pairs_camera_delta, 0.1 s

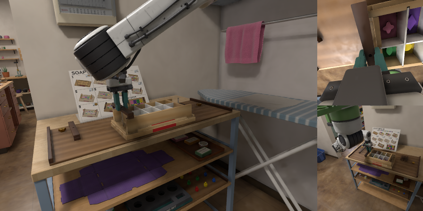R -157 6 781, 4 96 28, 86 -18 49, 23. Base. Camera 1162, -5 -96 -26

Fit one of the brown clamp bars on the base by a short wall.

position x=-1 y=+4 z=+1 rotation rx=-0.1 ry=-0.1 rz=+0.3 grip=-23 | base forward=+0 left=+0 turn_left=+0.0
